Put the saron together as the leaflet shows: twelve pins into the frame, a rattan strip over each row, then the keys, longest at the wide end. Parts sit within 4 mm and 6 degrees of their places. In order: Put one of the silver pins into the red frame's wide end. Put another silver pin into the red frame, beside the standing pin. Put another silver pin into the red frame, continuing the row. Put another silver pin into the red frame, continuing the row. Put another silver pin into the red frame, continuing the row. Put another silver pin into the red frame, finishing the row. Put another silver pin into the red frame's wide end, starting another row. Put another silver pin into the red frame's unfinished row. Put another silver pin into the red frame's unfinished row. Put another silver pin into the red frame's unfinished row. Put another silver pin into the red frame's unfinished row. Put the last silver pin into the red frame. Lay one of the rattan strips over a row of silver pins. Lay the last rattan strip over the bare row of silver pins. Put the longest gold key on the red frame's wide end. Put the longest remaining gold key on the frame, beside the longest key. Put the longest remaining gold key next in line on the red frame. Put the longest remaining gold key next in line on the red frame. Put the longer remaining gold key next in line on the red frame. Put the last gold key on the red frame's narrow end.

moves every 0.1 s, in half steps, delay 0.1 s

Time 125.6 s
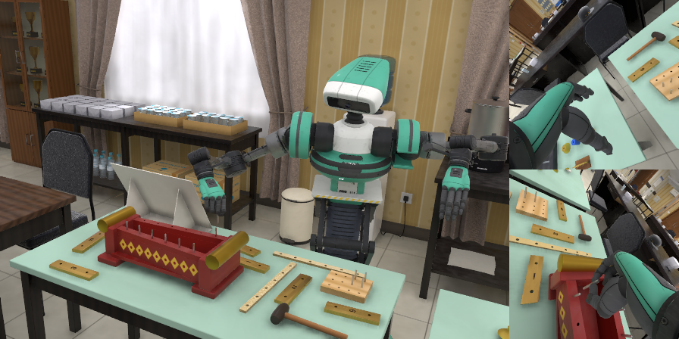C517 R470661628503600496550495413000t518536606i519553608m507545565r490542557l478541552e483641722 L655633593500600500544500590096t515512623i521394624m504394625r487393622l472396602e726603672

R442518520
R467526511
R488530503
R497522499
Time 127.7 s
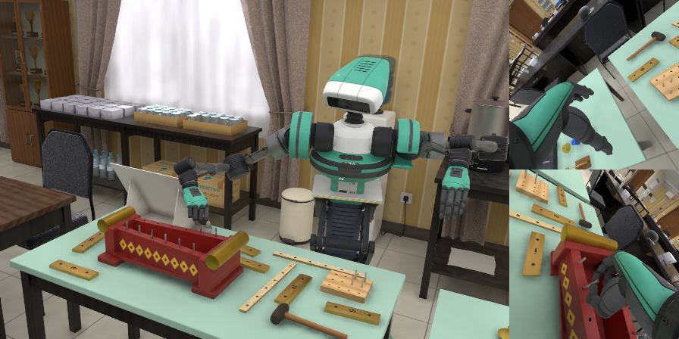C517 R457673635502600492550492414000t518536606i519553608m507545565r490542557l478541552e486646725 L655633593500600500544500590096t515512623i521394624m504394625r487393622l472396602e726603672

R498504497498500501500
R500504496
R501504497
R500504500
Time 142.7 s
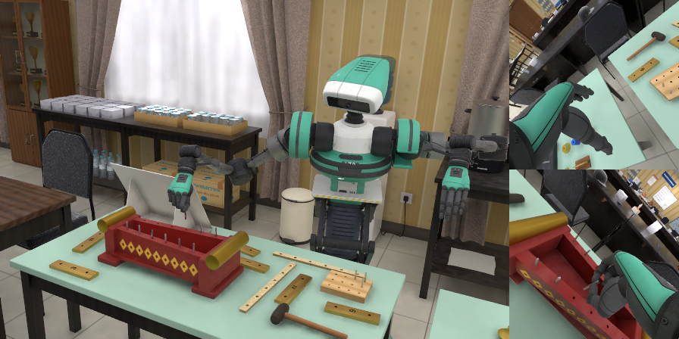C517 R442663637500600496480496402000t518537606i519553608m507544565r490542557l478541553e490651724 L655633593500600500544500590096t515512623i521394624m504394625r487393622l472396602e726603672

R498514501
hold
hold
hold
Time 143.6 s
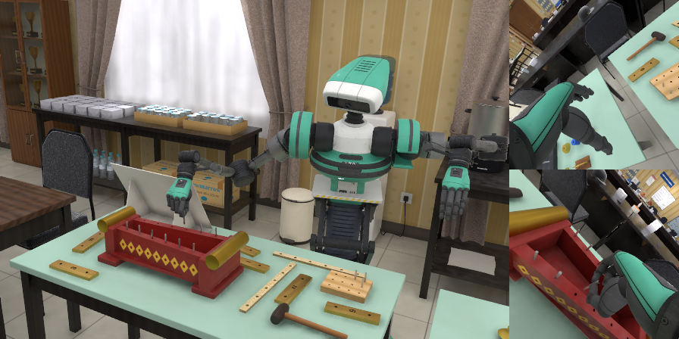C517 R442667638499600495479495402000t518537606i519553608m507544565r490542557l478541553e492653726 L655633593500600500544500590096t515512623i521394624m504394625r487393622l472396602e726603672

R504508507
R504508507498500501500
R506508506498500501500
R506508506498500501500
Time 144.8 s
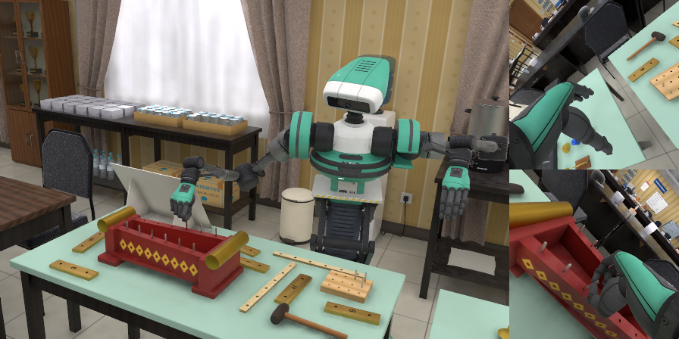C517 R443673641496600491479491403000t518537606i519553608m507544565r490542557l478541553e497658729 L655633593500600500544500590096t515512623i521394624m504394625r487393622l472396602e726603672

R499504498
R499504498
R500506500
R500506500
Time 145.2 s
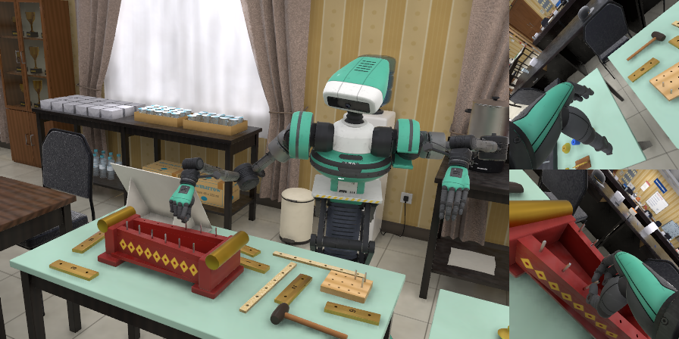C517 R443674640496600491480491403000t518537606i519553608m507544565r490542557l478541553e497658729 L655633593500600500544500590096t515512623i521394624m504394625r487393622l472396602e726603672

R501508502
R501510502
R500510500
R500510500
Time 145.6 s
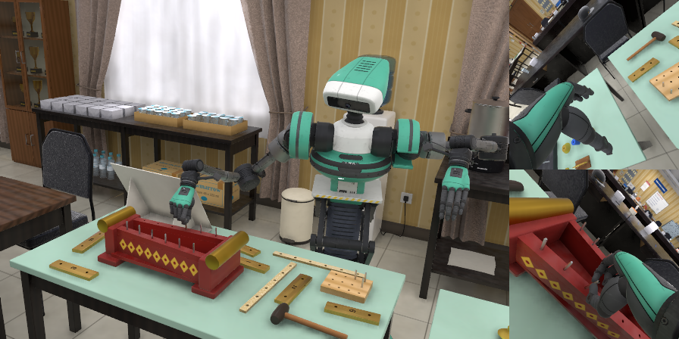C517 R443676641496600491480491403000t518537606i519553608m507544565r490542557l478541553e498659729 L655633593500600500544500590096t515512623i521394624m504394625r487393622l472396602e726603672

R500508500
R500508500
R500506500
hold
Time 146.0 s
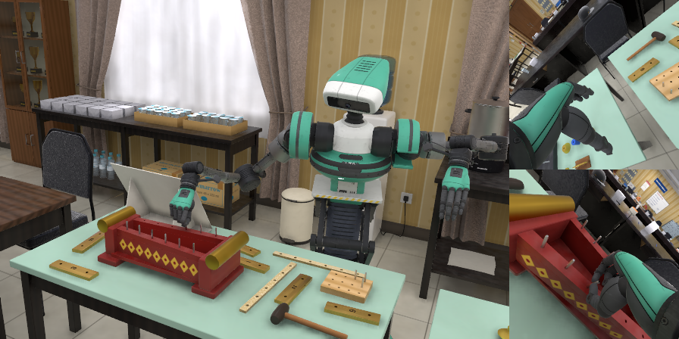C517 R443678641496600491479491403000t518537606i519553608m507544565r490542557l478541553e498659729 L655633593500600500544500590096t515512623i521394624m504394625r487393622l472396602e726603672

hold
R500500500
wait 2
Rt501502499i500498499
Rt500501500i500499500
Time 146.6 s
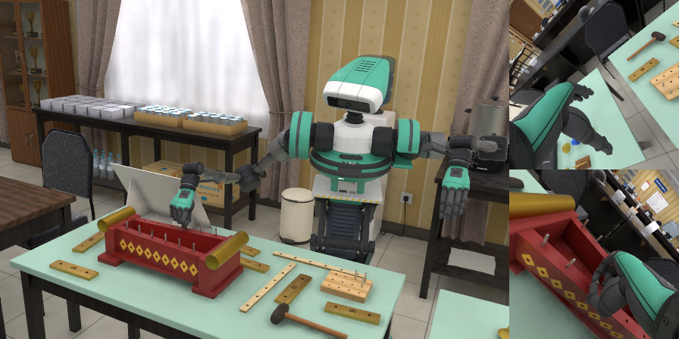C517 R443679641496600491480491403000t518537606i519553608m507544565r490542557l478541553e498659729 L655633593500600500544500590096t515512623i521394624m504394625r487393622l472396602e726603672

Rt500499500i500501500
R500498500t500498500i500502500
R500484500t500497500i500503500
R500466500t500497501i500503500
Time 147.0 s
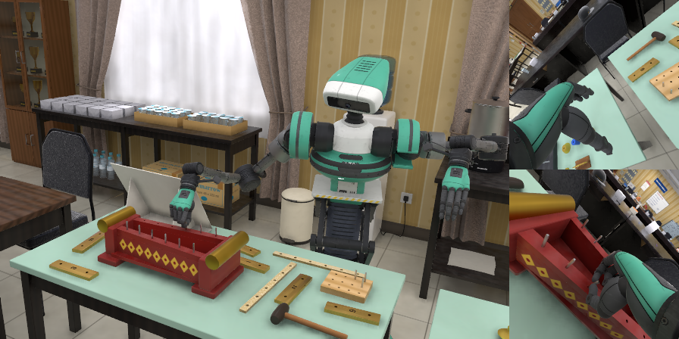C517 R443678641496600491479491403000t518535606i519555608m507544565r490542557l478541553e498659729 L655633593500600500544500590096t515512623i521394624m504394625r487393622l472396602e726603672

R500448500t500495500i499507500m500499503r500500502l500500502
R500440500t500498500m500500506r500500504
R500446500m500500506r500499503l501497503
R500460500m499500506r500499502l501498503
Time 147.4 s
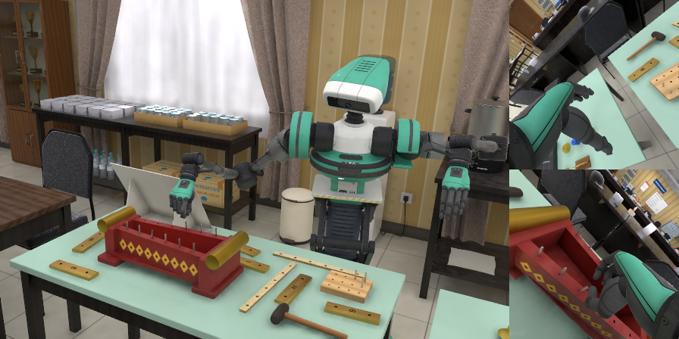C517 R443667640496600491479491403007t518531606i518562608m507544569r490542560l478541554e495656728 L655633593500600500544500590096t515512623i521394624m504394625r487393622l472396602e726603672

R498480501r500500502l500500503
Rr500500502l500500503
R500500500m500500501r500500502l500500502
Rm500500501r500500502
R501498502r500500502l501500501 L500498500
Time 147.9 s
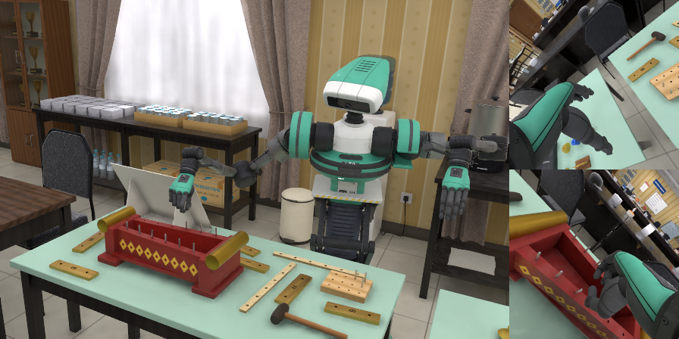C517 R443664640496600491479491403007t518532606i518563608m506543573r490541563l478539558e493655728 L655633593500600500544500590096t515512623i521394624m504394625r487393622l472396602e726603672

R501488502e502492499 L501488502e501492502
R500472500r500499501e502478499 L501472502e499478503
R500456500r500499501e500460500 L499456503498500501500e500468500
R501446502e498452501 L499448503e498470497
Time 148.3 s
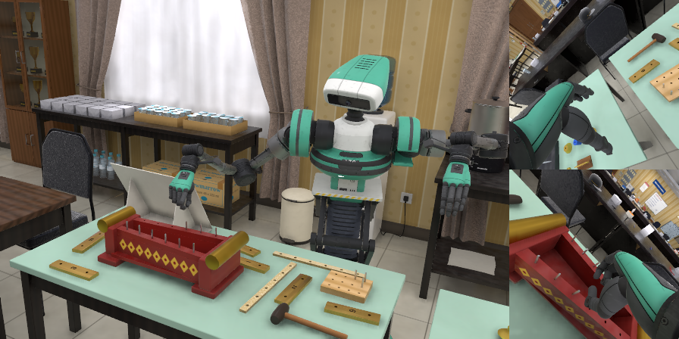C517 R443659640496600491479491403007t518532606i518563608m506543574r490541565l479539559e493652727 L655629593500600500544500590096t515512623i521394624m504394625r487393622l472396602e726601672

R501446502e498452501 L500444500e497472495
R500456500e499454503 L500456500e497474495
R499462498500500500500e502456503 L502462499e498474497
R499460498e502456503 L502460499e498472497
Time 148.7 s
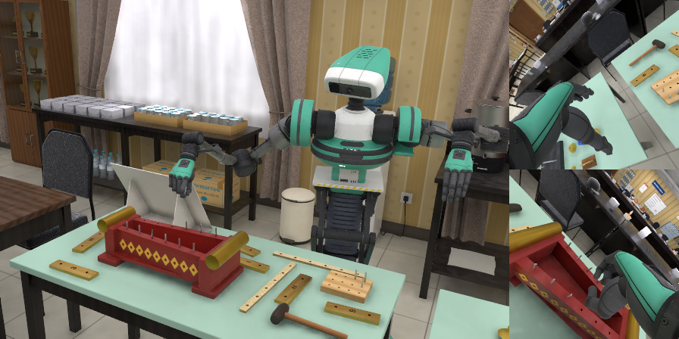C517 R443649641496600491479491403007t518532606i518563608m506543574r490540566l479539559e493642727 L655618593500600499544501590096t515512623i521394624m504394625r487393622l472396602e726594671

R500460500e501456502 L500460500e497472495
R500464500e502458503 L499464498e497474495
R500474500e505460504 L499476498e496472498
L499490498502500499500e500484500
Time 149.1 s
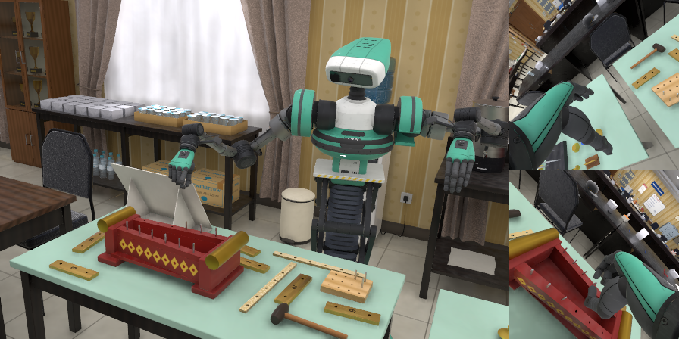C517 R443641641496600491479490403007t518532606i518563608m506543574r490540566l479539559e493633728 L655610593500600499544501590096t515512623i521394624m504394625r487393622l472396602e725589670

Le499498498
hold
R499494498500500500500
R500498500
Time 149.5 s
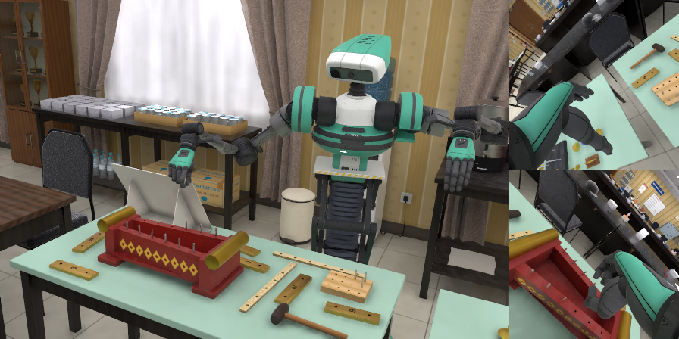C517 R443640640496600491479491403007t518532606i518563608m506543574r490540566l479539559e494630728 L655610593500600500544500590096t515512623i521394624m504394625r487393622l472396602e724587670

R503498501
R517502497500498500500
R534510490500496500500
R558520482500492500500
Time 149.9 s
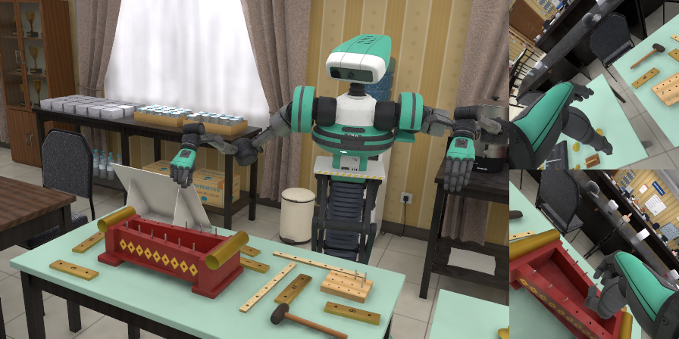C517 R445641640497600492480491402007t518532606i518563608m506543574r490540566l479539559e494630728 L655609593500600500544500590096t515512623i521394624m504394625r487393622l472396602e724587670

R579524476500488500500
R593528472502488499500
R598530471502486499500
R598532471499486498500
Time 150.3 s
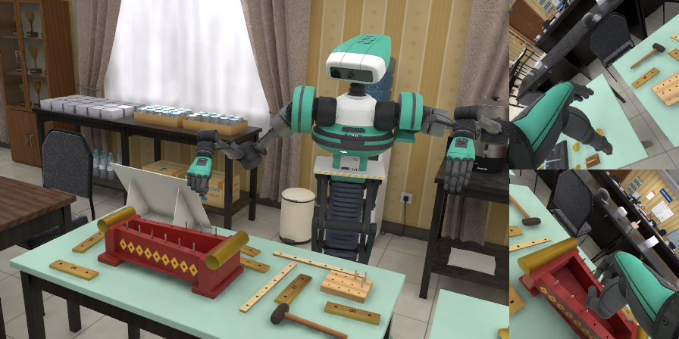C517 R462647635497600492488492401007t518532606i518563608m506543574r490540566l479539559e499635730 L655609593500600500544500590096t515512623i521394624m504394625r487393622l472396602e724587670

R598532471499486498500
R599532470502486499500
R601532472502486499500
R599532470499486498500
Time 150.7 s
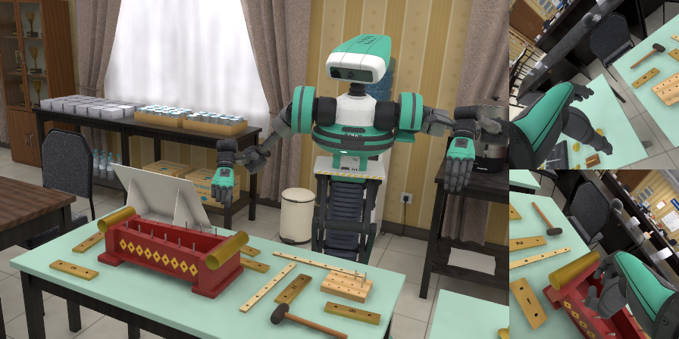C517 R484654628498600493499493400007t518532606i518563608m506543574r490540566l479539559e504639730 L655609593500600500544500590096t515512623i521394624m504394625r487393622l472396602e724587670

R599532470499486498500
R598530471500486500500
R599530470502486499500e527520478
R599532470501486497500
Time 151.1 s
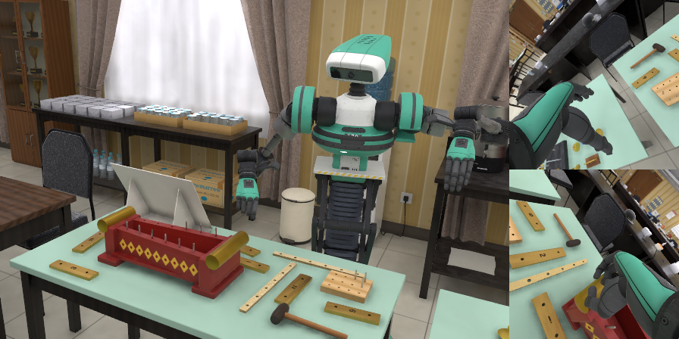C517 R505661622499600493509493401007t518532606i518563608m506543574r490540566l479539559e508643728 L655609593500600500544500590096t515512623i521394624m504394625r487393622l472396602e724587670

R599532470499486498500
R598532471500486500500
R598530471500486500500
R599532470499488498500
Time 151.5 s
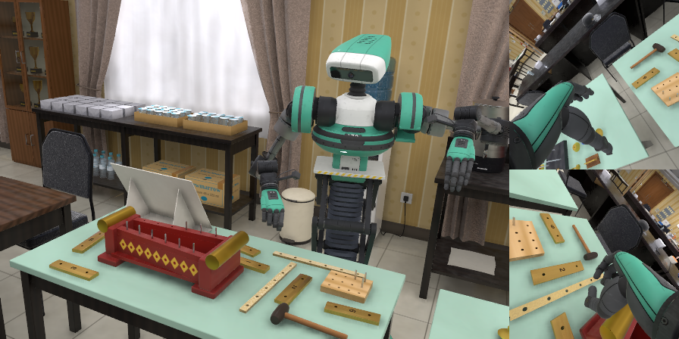C517 R526669616500600494519494402007t518532606i518563608m506543574r490540566l479539559e514646722 L655609593500600500544500590096t515512623i521394624m504394625r487393622l472396602e724587670

R599532470499488498500
R599532470500486500500
R599530470502486499500e545514462
R598530471502486499500e549514462
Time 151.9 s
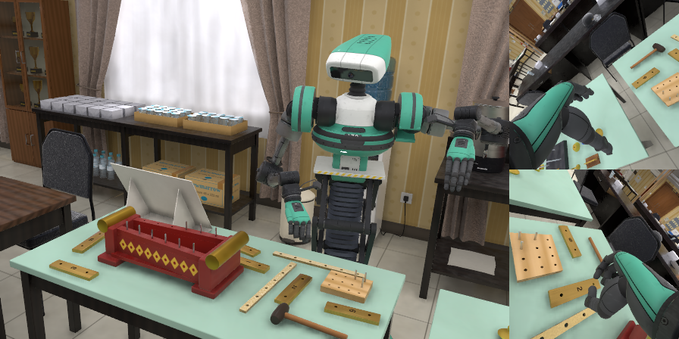C517 R547676609501600494529494404007t518532606i518563608m506543574r490540566l479539559e521650715 L655609593500600500544500590096t515512623i521394624m504394625r487393622l472396602e724587670

R598532471500486500500
R599532470500486500500
R602530471499486498500e523496454
R601530472499486498500e510488449 L500500500
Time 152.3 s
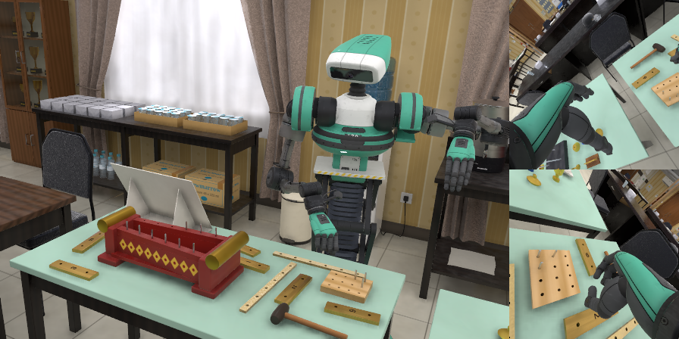C517 R569683603502600496538496408007t518532606i518563608m506543574r490540566l479539559e532652706 L655609593500600500544500590096t515512623i521394624m504394625r487393622l472396602e724587670

R599532473500486500500e502482440
R594532473500488500500e499476434
R582532476499490498500e505478440
R554532485501492497500e512486464
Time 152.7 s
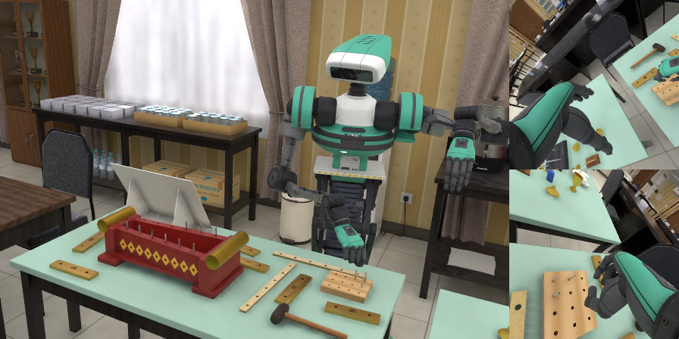C517 R589690597501600496547496412007t518532606i518563608m506543574r490540566l479539559e533648693 L655610593500600500544500590096t515512623i521394624m504394625r487393622l472396602e724587670

R526532493
R508522497
hold
hold
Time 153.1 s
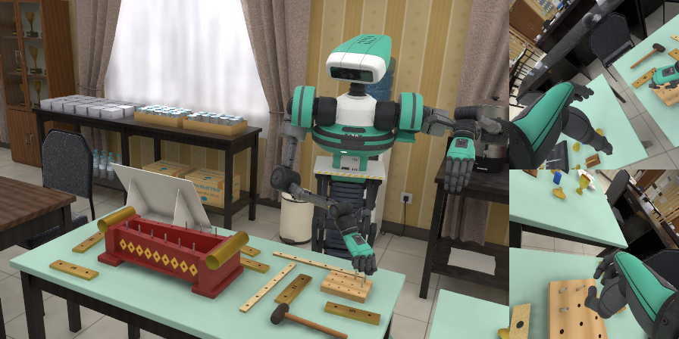C517 R595696595502600497549496413007t518532606i518563608m506543574r490540566l479539559e536646688 L655609593500600500544500590096t515512623i521394624m504394625r487393622l472396602e724587670

hold
hold
R502514503
R506528506497500499500
R506536506
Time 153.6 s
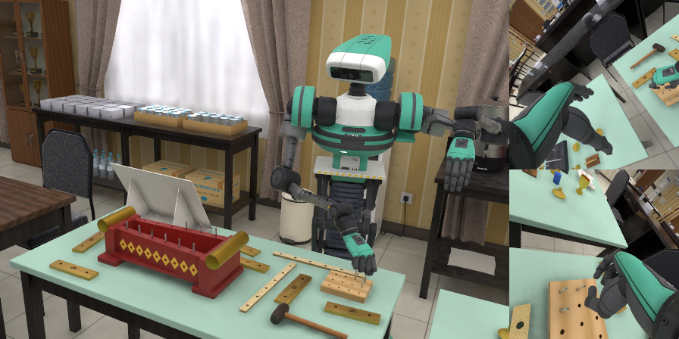C517 R595697595502600497549496413007t518532606i518563608m506543574r490540566l479539559e536647688 L655609593500600500544500590096t515512623i521394624m504394625r487393622l472396602e724587670

R504534502
R500532500
R500528500
R500516500
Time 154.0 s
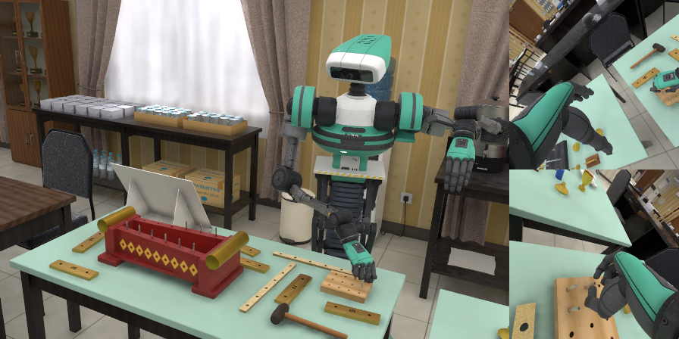C517 R596704596503600496549495413007t518532606i518563608m506543574r490540566l479539559e538647689 L655609593500600500544500590096t515512623i521394624m504394625r487393622l472396602e724587670

hold
R500500500
Rt499503500i500497500
Rt499505500i500495500
Ri501495500
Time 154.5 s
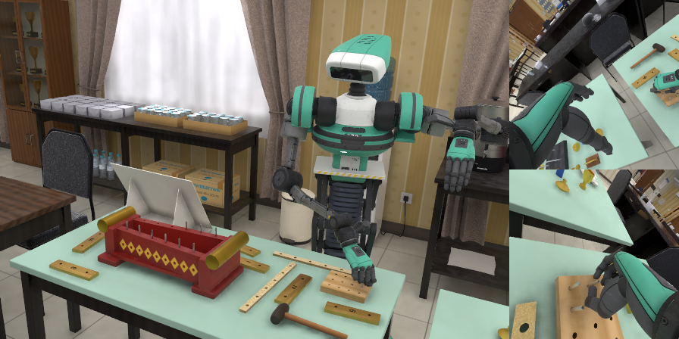C517 R596707596503600495549495413005t518533606i518561608m506543574r490540566l479539559e538648689 L655609593500600500544500590096t515512623i521394624m504394625r487393622l472396602e724587670

Rt500503500i500494500
Ri501494500
Ri500494499
Rt500497500i500499499
